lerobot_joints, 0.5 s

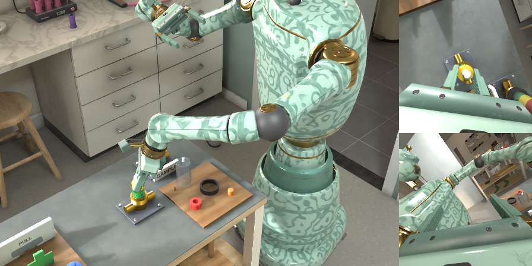R joints 47 44 -14 113 -70 97 -55, 387 -148 364, -33 94 -7, 87 28 -40, 110. L joints 98 30 -101 71 -117 66 10, 680 180 101, 37 -13 -92, -31 -95 1, 32. Torso joints 259. Camera 939 1281 1141, -30 -73 -61, -92 38 -1
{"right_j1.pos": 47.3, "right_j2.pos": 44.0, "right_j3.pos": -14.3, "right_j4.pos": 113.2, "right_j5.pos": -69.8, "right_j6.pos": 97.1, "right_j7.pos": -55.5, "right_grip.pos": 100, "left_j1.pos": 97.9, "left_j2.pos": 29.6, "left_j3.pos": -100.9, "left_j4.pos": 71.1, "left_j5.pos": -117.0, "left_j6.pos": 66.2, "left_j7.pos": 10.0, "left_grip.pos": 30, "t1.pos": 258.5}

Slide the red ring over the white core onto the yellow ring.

{"right_j1.pos": 47.3, "right_j2.pos": 44.0, "right_j3.pos": -14.3, "right_j4.pos": 113.2, "right_j5.pos": -69.8, "right_j6.pos": 97.1, "right_j7.pos": -55.5, "right_grip.pos": 100, "left_j1.pos": 97.0, "left_j2.pos": 29.3, "left_j3.pos": -100.9, "left_j4.pos": 70.5, "left_j5.pos": -117.3, "left_j6.pos": 65.4, "left_j7.pos": 10.1, "left_grip.pos": 44, "t1.pos": 258.6}
